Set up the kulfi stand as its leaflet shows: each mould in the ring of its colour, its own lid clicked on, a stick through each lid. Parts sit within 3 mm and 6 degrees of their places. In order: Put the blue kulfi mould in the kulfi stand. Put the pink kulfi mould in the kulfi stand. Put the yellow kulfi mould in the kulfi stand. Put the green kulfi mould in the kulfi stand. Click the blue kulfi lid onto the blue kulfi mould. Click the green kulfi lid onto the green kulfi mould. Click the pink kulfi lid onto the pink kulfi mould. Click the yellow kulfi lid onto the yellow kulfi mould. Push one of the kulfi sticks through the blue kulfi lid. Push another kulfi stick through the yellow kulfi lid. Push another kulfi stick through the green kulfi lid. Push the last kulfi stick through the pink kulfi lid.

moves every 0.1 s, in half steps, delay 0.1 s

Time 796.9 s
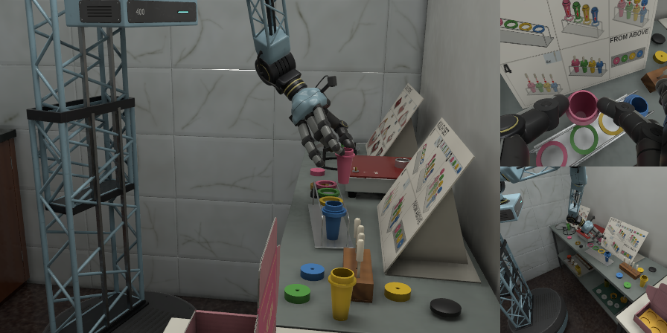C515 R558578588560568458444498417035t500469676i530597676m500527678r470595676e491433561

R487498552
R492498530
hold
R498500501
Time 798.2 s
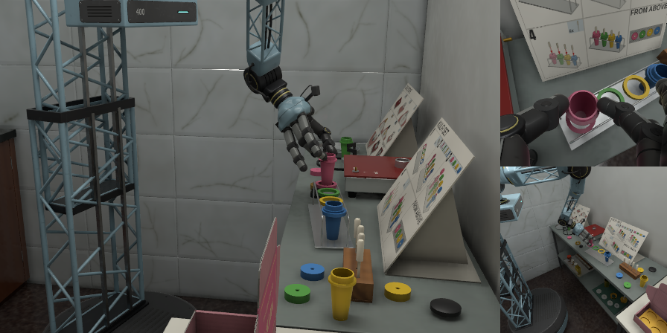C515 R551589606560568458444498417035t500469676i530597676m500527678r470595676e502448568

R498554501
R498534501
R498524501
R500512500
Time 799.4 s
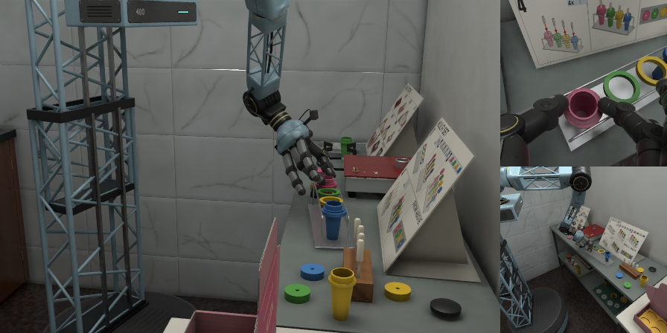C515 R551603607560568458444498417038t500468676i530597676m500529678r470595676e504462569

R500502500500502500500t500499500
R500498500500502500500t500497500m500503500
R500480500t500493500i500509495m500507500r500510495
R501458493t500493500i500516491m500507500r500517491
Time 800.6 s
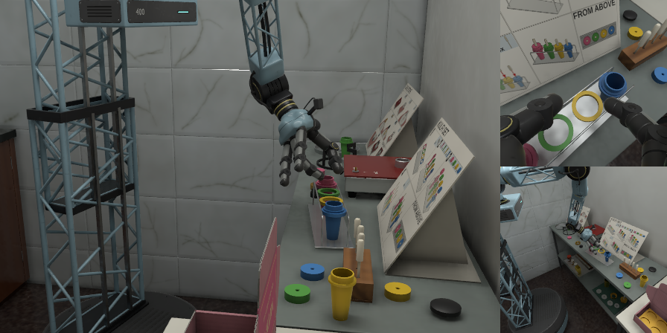C515 R548591574549568446427498431052t500461676i530624658m500537678r470625657e491446558

R489494388500524500500
R489492388500524500500e461486474
R491492387500526500500e465488477
R491492387500526500500i500502498r500500499e469488481
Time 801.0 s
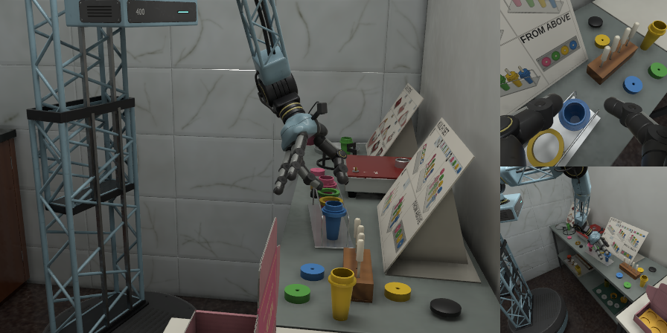C515 R546590550539568438417498445052t500461676i530623659m500537678r470624657e483442552

R491494387498526501500e472492482
R490494390499526503500r500501499
R489492388501526502500
R490492390500526500500
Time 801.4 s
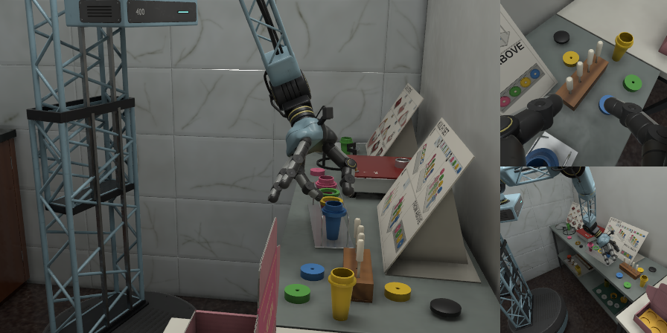C515 R544589527526568432408498462052t500461676i530623659m500537678r470625656e477441548

R491492387500526500500i500503497
R491494387500524500500
R491494387500524500500
R489494388500522500500e485522487
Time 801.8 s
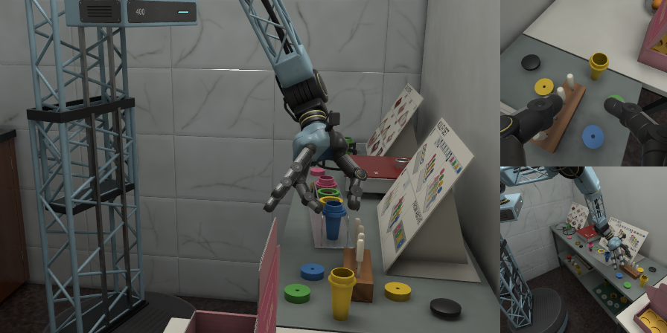C515 R542587503514568428402498479052t500461676i530623659m500537678r470625657e473441546

R489500388500522500500
R488510391500520500500
R491526407498516501500
R493540428498514501500
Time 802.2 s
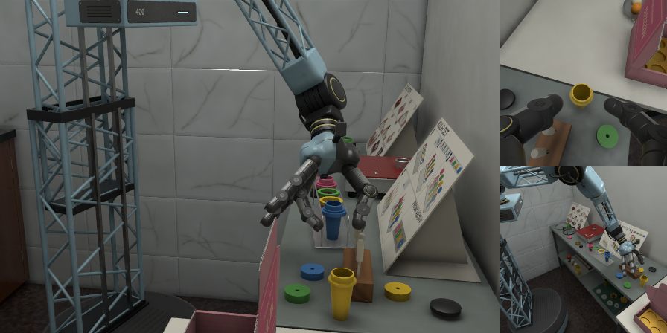C515 R540589480503568427400498494052t500461676i530622659m500537678r470625657e471447543

R496544458500510500500
R498536481499506498500
R500520496
hold
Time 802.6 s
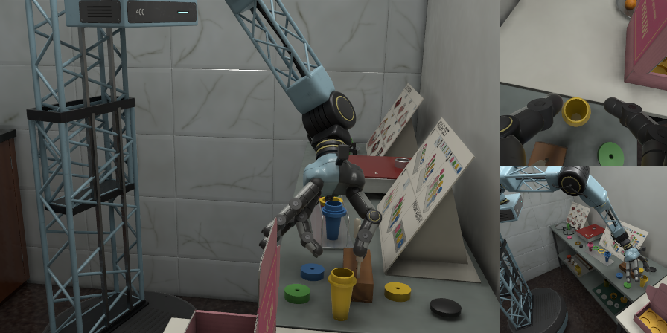C515 R539597472498568427400498501052t500461676i530622659m500537678r470625657e472457543

hold
hold
R508512498
R514524498
R513536499
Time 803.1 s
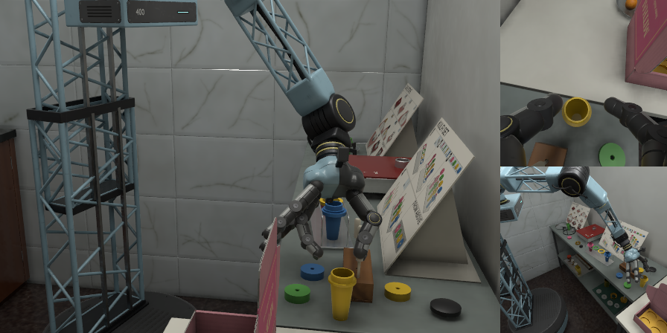C515 R540597472498568427400498501052t500461676i530622659m500537678r470625657e473459544

R506538499
R503530501
R501522502
hold
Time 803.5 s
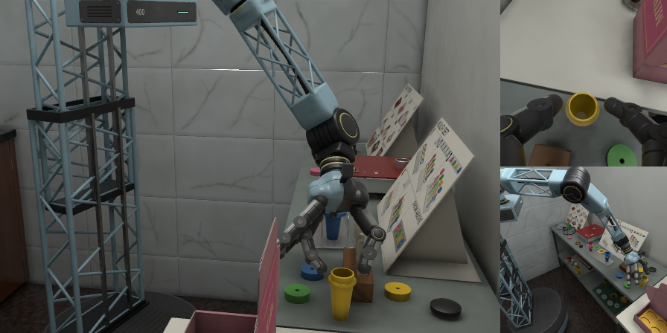C515 R541605472498568427400498501052t500461676i530622659m500537678r470625657e475467545

hold
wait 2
Rt500502500i500502498m500498500
Rt500505500m500495500
hold
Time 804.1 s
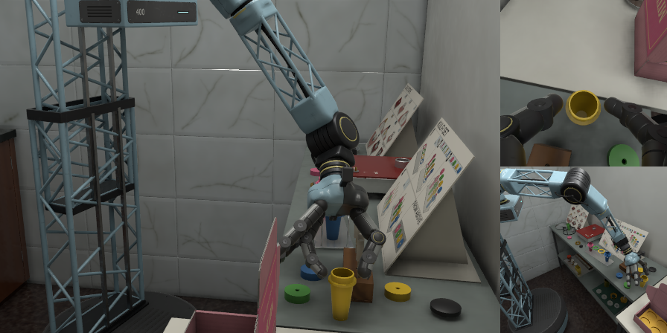C515 R542606472498568427400498500052t500462676i530622659m500536678r470625657e475468545

Rt500505500m500495500
Rt500505500m500495500
Rt500505500m500495500
Rt500505500m500495500
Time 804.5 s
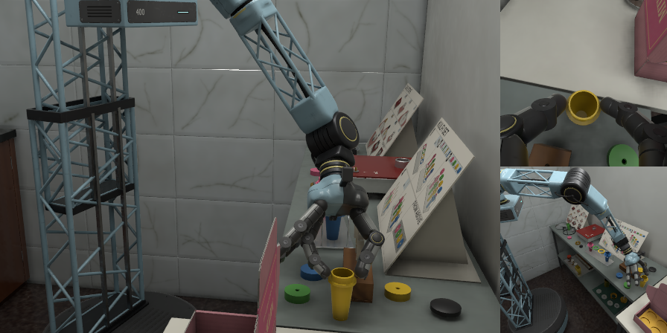C515 R542606472498568427400498500040t500467676i530621660m500530678r470625657e475468545

Rt500501500m500498500
Rt500503499i500502498m500494498r500497503
Rt500506498i500497502m500489496r500493506
R500498500i500493505r500493506
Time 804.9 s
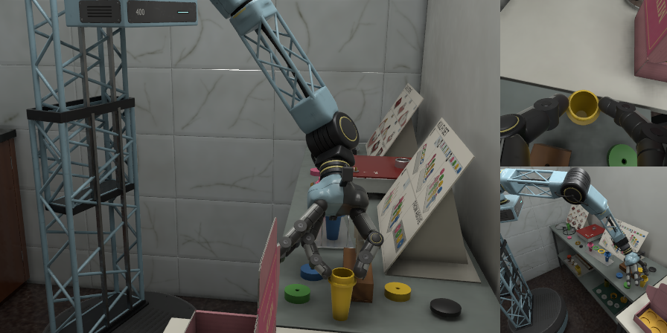C515 R542606472498568427400498500037t500469676i530621660m500529678r470625657e475468545

R500480500t500508498i500493506m500489497r500492506
R497458504500498500500i500496503r500492506
R488436521500494500500i500498501m500489497r500492506
R477430546500490500500t500508498m500488497r500492505e473414486
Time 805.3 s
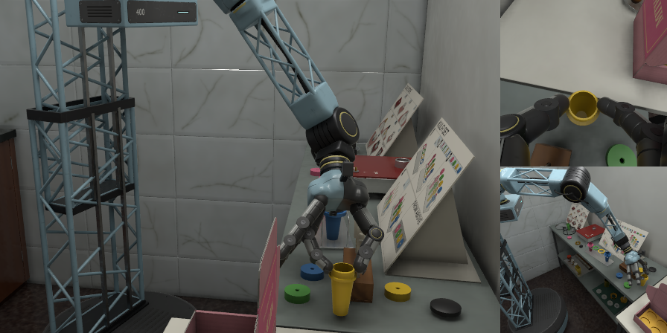C515 R542602472499568427400498500035t500470676i530611668m500528678r470615665e475464545

R469440570500488500500i500497502r500492505e470416488
R464460588501488502500i500494503r500492505
R474474600501486502500r500492505
R488476605500484500500
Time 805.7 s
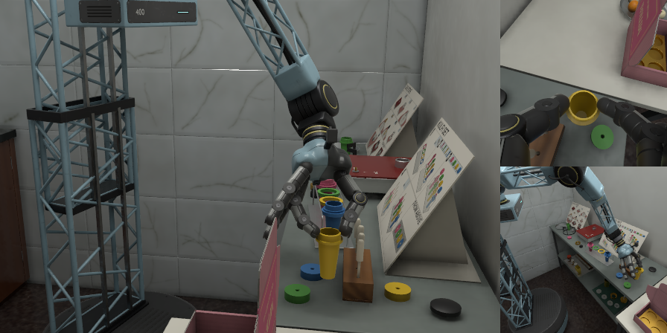C515 R535590485505568427400498492034t500470676i530607671m500527678r470605671e469447542

R502478607500484500500i500494503
R510478606501484502500
R521478605501482502500i500494503
R527478604500482500500e522476518
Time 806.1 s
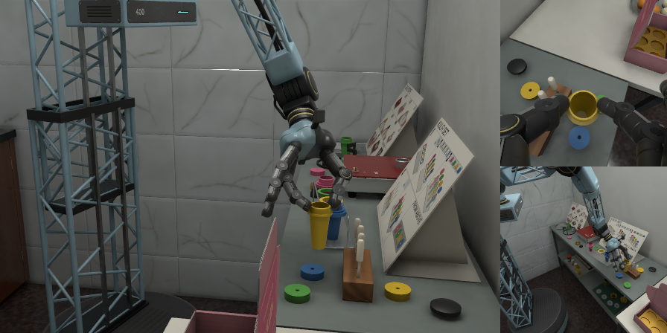C515 R535585506513568428402498480034t500470676i530600674m500527678r470600675e470438544

R527478604500484500500i500497501e525482519
R527476604500484500500e528482522
R529476604500484500500e532482525
R529478604500484500500e535484528
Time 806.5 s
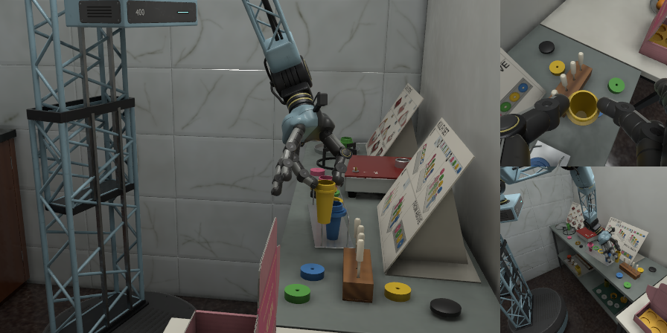C515 R540580528522568430405498468034t500470676i530595676m500527678r470600675e475433549

R529480604500484500500e539486530
R527482600500486500500e539490530
R526488594500488500500e538498529
R523498582500490500500e536508525
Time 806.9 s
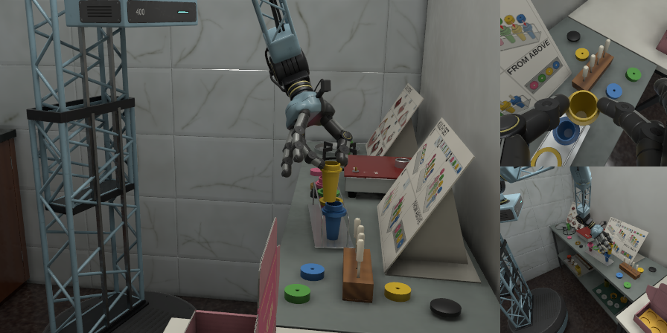C515 R546576549530568433409498458034t500470676i530595676m500527678r470600675e482430555

R515510555500494500500e527516516
R506516532501496502500e518518509
R503512512
R500504504500498500500
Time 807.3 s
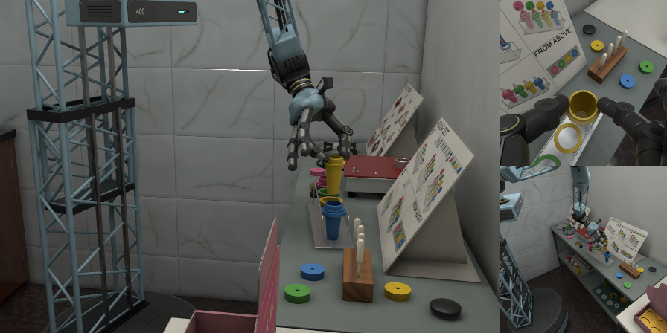C515 R549577562533568434412498453034t500470676i530595676m500527678r470599675e488432559

hold
hold
R503504521
R504514542
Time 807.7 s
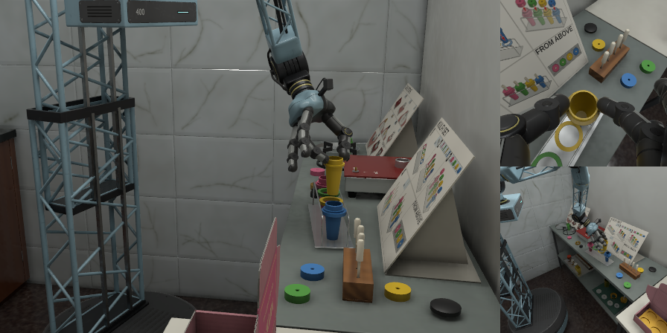C515 R549578562533568435412498452034t500470676i530595676m500527678r470599675e489433559

R507540552
R505564544
R503584525
R500586509
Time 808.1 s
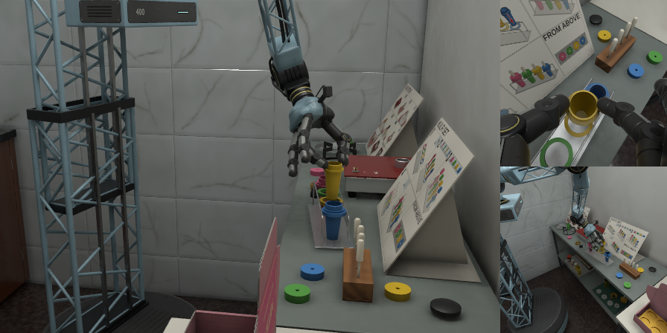C515 R550585571533568435412497452034t500470676i530595676m500527678r470599675e495441562

R499572503
R498554501
R500536500
R500524500
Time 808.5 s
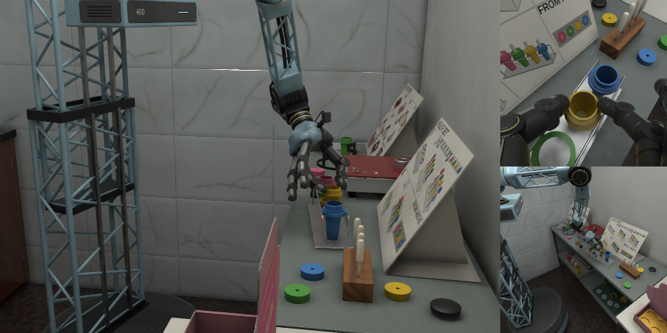C515 R550600572533568435412497453034t500470676i530595676m500527678r470599675e499455564

R500512500
hold
hold
Rt500504499m500494499
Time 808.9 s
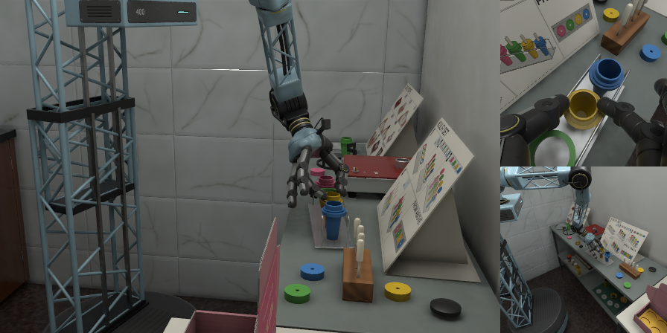C515 R550603572534568435412498452035t500470676i530595676m500528678r470599675e499458564

Rt500501500m500499500
R498502501500498500500t500499500m500501500
Rt500499500
Rt500499500m500501500
R500496500500498500500t500499500
R500478500t500495500i500502499m500504500r500502499
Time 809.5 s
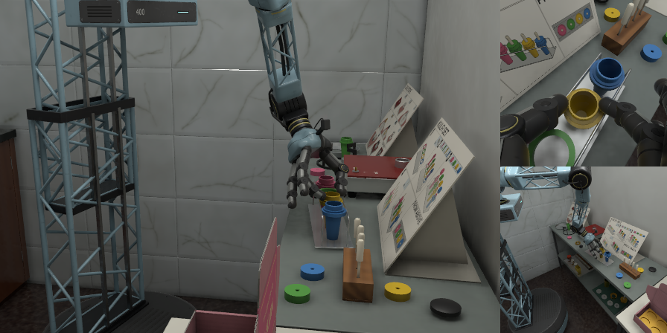C515 R550604572534568435412498452039t500468676i530595676m500530678r470599675e499458564

R502458504t500492500i500515492m500508500r500513492e489468492
R508452536i500520489m500506500r500514491e506466508
R515456570500498500500t500497500i500519488r500514491e524478526
R524472599501496502500i500515489r500512491
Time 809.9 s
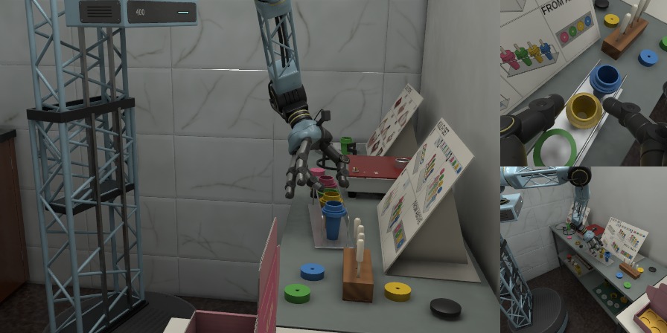C515 R551597575535568435413498451051t500462676i530608670m500536678r470609669e498453564

R527486609501496502500i500510492r500511491
R528494611500496500500i500507494
R526498612500496500500
R526500612500496500500r500502498
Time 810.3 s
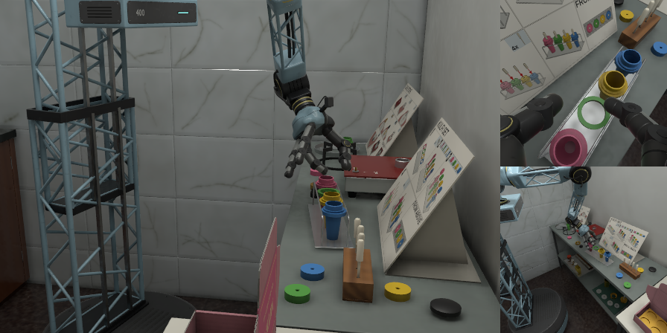C515 R556593596536568437414498448052t500461676i530623659m500537678r470622659e508453574

R526500612500496500500
R526500612500494500500e543530564
R526500612500494500500
R525500610500494500500
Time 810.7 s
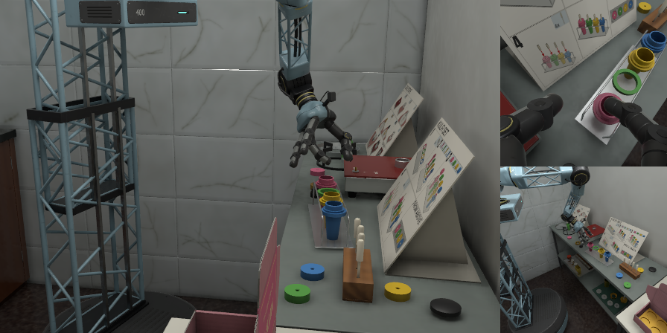C515 R561593619538568438416497446052t500461676i530624657m500537678r470624657e517458588

R523502611500494500500
R526498612502494499500
R526498612502494499500
R526498612500494500500
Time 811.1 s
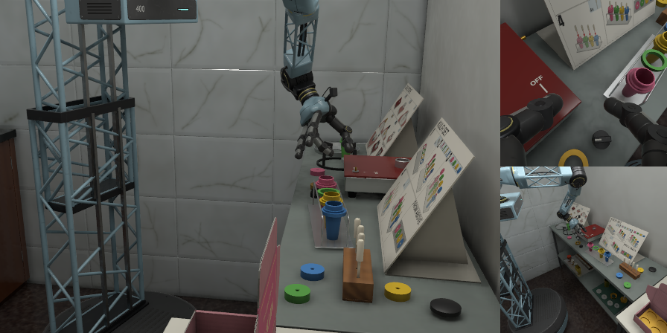C515 R566593642541569440418497442052t500461676i530624657m500537678r470624657e525463603

R526498612500494500500e526528578
R524500612500494500500
R524500608502494499500
R527496609502494499500
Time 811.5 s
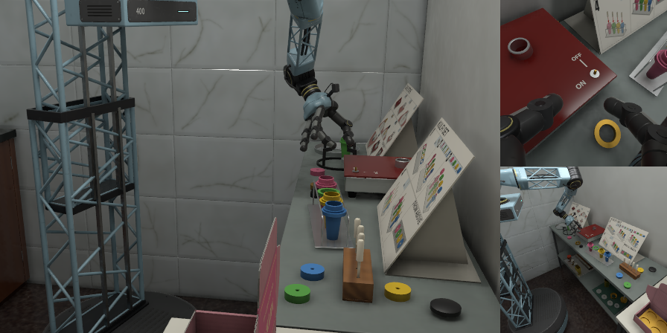C515 R571593665543569441421497439052t500461676i530624657m500537678r470624657e530468620

R525498610500494500500
R524498612500494500500
R525500610502494499500
R525498610502494499500e503524582
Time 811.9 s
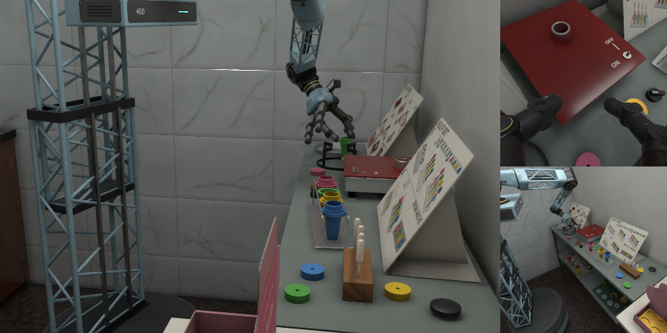C515 R576592688545569443423497436052t500461676i530624657m500537678r470624657e534472639

R525498610502494499500
R525500610502494499500
R525498610502494499500
R523500611500494500500
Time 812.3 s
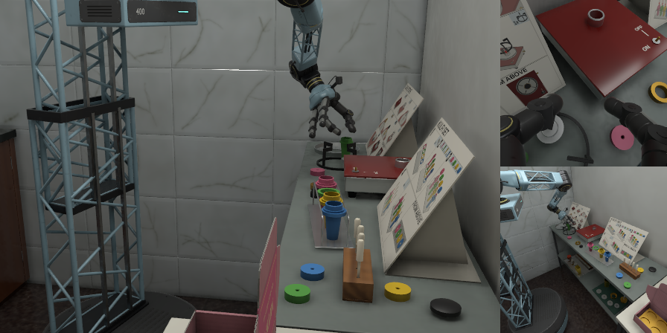C515 R582592711547569445425497434052t500461676i530624657m500537678r470624657e534476657

R524502608500494500500
R523510600502494499500
R520514585
R514520558
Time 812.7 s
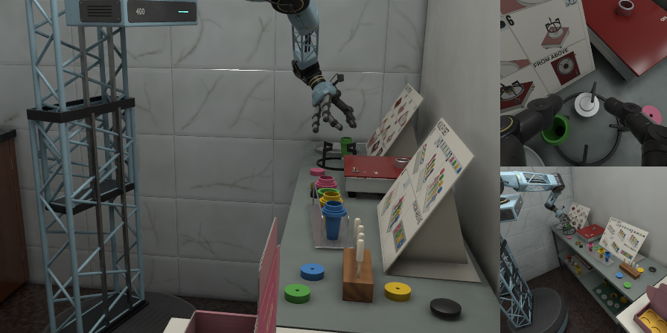C515 R587593733548569446427497431052t500461676i530624657m500537678r470624657e530481677

R508520532
R502516510
R501506502
hold
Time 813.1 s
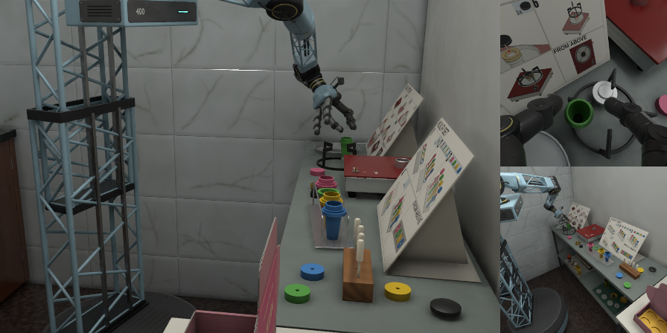C515 R589597742548569447428497431052t500461676i530624657m500537678r470624657e527486686

R500498500500498500500
hold
hold
R501514502
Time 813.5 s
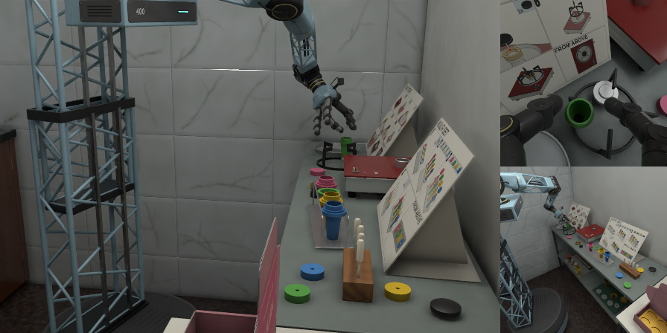C515 R589597742549569447428497430052t500461676i530624657m500537678r470624657e527485686

R503528505
R501536506
R499532503
R499526498
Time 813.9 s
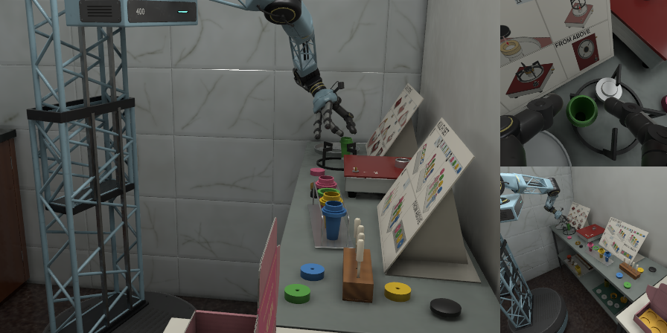C515 R589602743549569447428497430052t500461676i530624657m500537678r470624657e526489688

R499518498
R500510500
hold
hold
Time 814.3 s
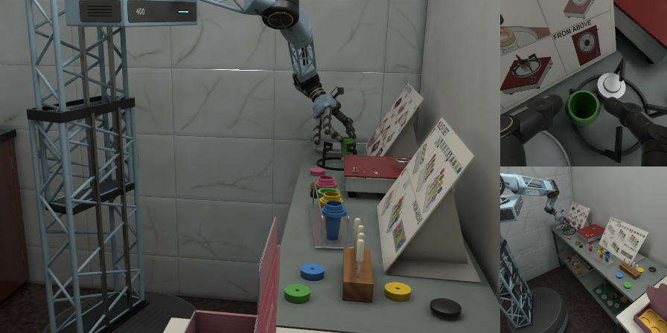C515 R589606743549569447428497430052t500461676i530624657m500537678r470624657e525492690

hold
Rt500504500m500496500
Rt500506500m500495500
Rm500495500
Rt500506500m500495500
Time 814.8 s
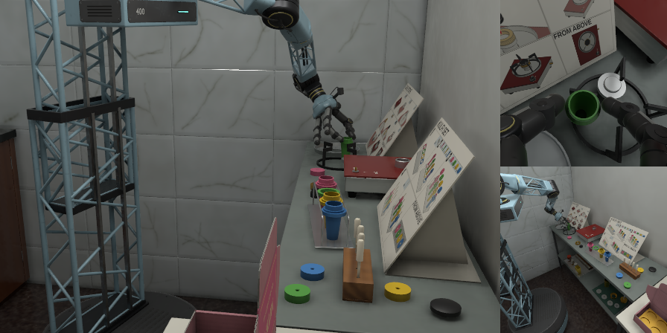C515 R589606743549569447429497430045t500465676i530624657m500533678r470624657e525492690

Rt500506500m500495500
Rt500506500m500495500
Rt500501499m500498499
Rt500503499i500498502m500493498r500498502
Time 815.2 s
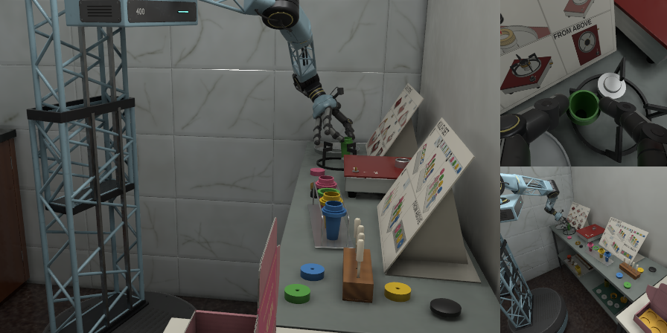C515 R589606743549569447429497430037t500470676i530624657m500530679r470624657e525492689

Rt500506498i500493506m500489497r500493506
Rt500508498i500493506m500488497r500493506
R500486500i500492506r500492506e504498494
R500466500t500509498i500492506m500488497r500492506
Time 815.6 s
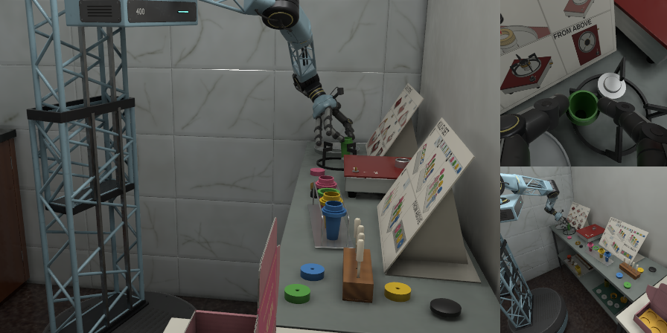C515 R589606743549569447429497430035t500470676i530618662m500528678r470618662e525492689

R499436498i500492506r500492506
R498408496502502499500i500492505r500492505
R493392490500504500500i500492505r500492505
R483388479500506500500i500492505r500492505
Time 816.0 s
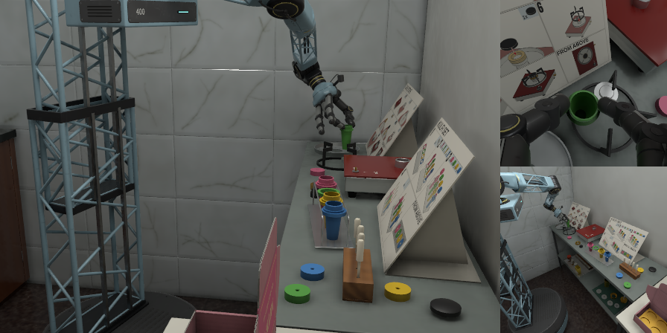C515 R589591743549570448428498430035t500470676i530608669m500528678r470608669e528484685

R467404458500506500500i500492505r500492505
R450432435498506501500e519444423
R438464416498508501500e515466420
R436486406498508501500e512482417
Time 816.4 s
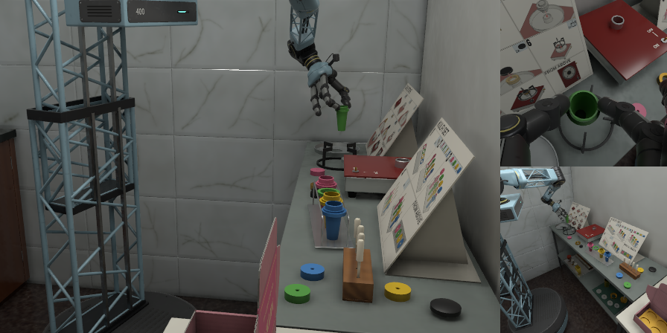C515 R581574733548570446426499432035t500470676i530600674m500528678r470600674e532469673

R440500400498508501500
R447504392498508501500
R458504387498508501500
R466506386499508503500
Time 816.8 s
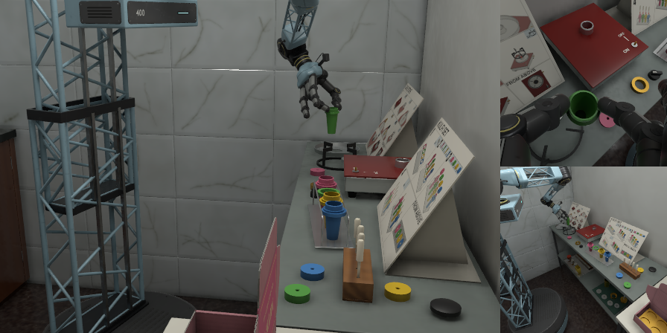C515 R569574712546569444423499436035t500471676i530599675m500528678r470599675e535465655

R472504385499508503500e493492406
R476504383498508501500
R478506382498508501500
R479506384500508500500
